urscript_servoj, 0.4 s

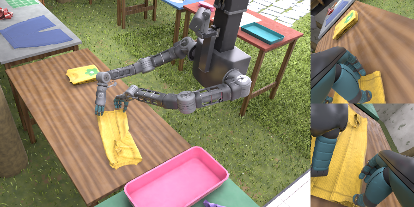R joints 46 32 -31 67 68 -70 -54, 672 -273 44, 13 -7 -99, 49 87 0, 36, tips 15 21 124, 21 72 125, 4 72 125, -12 73 122. L joints 81 -8 -100 55 97 -40 -28, 544 -230 53, 13 1 -99, -9 100 0, 36, tips 15 -21 124, 21 -72 125, 4 -72 125, -12 -73 121. Torso joints 291. Base. Camera 1201 1122 1335, -43 -64 -63, -85 52 6
servoj([0.8001, 0.5598, -0.5452, 1.1722, 1.1899, -1.2147, -0.9512]) # right
rq_move(159) # right
set_thumb([0.015, 0.021, 0.124]) # right
set_index([0.021, 0.072, 0.125]) # right
set_middle([0.004, 0.072, 0.125]) # right
set_ring([-0.012, 0.073, 0.122]) # right
servoj([1.4056, -0.1449, -1.7518, 0.9686, 1.6927, -0.7028, -0.4881]) # left
rq_move(160) # left
set_thumb([0.015, -0.021, 0.124]) # left
set_index([0.021, -0.072, 0.125]) # left
set_middle([0.004, -0.072, 0.125]) # left
set_ring([-0.012, -0.073, 0.121]) # left
set_torso([0.291])
set_base([0.000, 0.000, 0.0000])

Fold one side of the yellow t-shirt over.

servoj([0.7979, 0.5573, -0.5470, 1.1741, 1.1874, -1.2119, -0.9479]) # right
servoj([1.3423, -0.1735, -1.6885, 0.9122, 1.6337, -0.7484, -0.5495]) # left
rq_move(159) # left
